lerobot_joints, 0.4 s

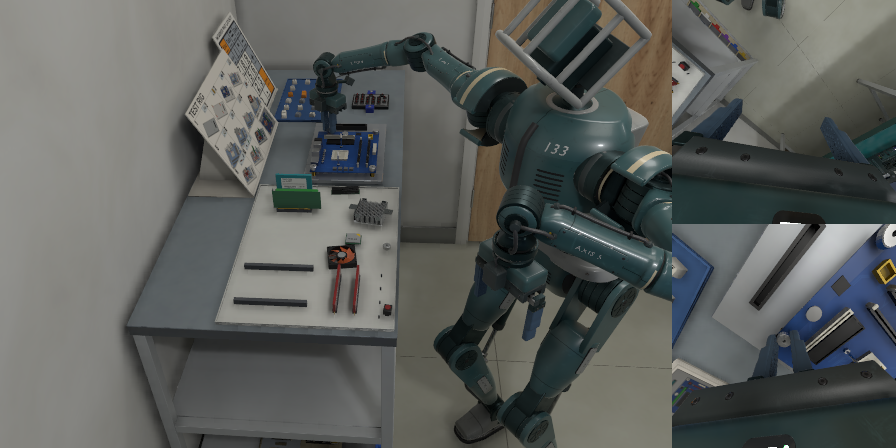R joints 73 101 -96 54 -74 74 111, 183 -770 903, -1 0 -100, -34 94 0, 18. L joints 107 58 -84 108 105 -106 53, 413 262 1115, 0 0 -100, 0 100 0, 110. Torso joints 406. Base. Camera 1015 811 1916, -37 -70 -62, -87 50 -4
{"right_j1.pos": 73.1, "right_j2.pos": 101.1, "right_j3.pos": -96.3, "right_j4.pos": 54.2, "right_j5.pos": -73.8, "right_j6.pos": 73.7, "right_j7.pos": 111.0, "right_grip.pos": 16, "left_j1.pos": 106.7, "left_j2.pos": 57.5, "left_j3.pos": -84.2, "left_j4.pos": 107.9, "left_j5.pos": 105.1, "left_j6.pos": -105.9, "left_j7.pos": 53.0, "left_grip.pos": 100, "t1.pos": 405.6, "forward.pos": 0.0, "left.pos": 0.0, "turn_left.pos": 0.0}

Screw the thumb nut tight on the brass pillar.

{"right_j1.pos": 73.1, "right_j2.pos": 101.0, "right_j3.pos": -96.0, "right_j4.pos": 54.1, "right_j5.pos": -73.9, "right_j6.pos": 73.9, "right_j7.pos": 111.4, "right_grip.pos": 30, "left_j1.pos": 106.7, "left_j2.pos": 57.6, "left_j3.pos": -84.2, "left_j4.pos": 107.9, "left_j5.pos": 105.1, "left_j6.pos": -105.9, "left_j7.pos": 52.9, "left_grip.pos": 100, "t1.pos": 405.6, "forward.pos": 0.2, "left.pos": 0.1, "turn_left.pos": 0.0}
